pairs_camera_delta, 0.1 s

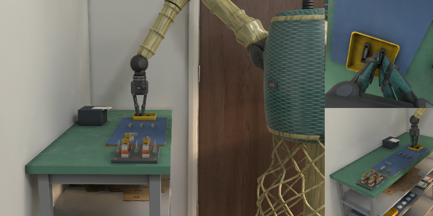R -107 16 2123, 1 99 15, -100 1 2, 12. Camera 394, 0 -99 -16

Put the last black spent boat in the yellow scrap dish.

position x=+1 y=+8 z=+2 rotation rx=+0.2 ry=+0.0 rz=+0.3 grip=-4
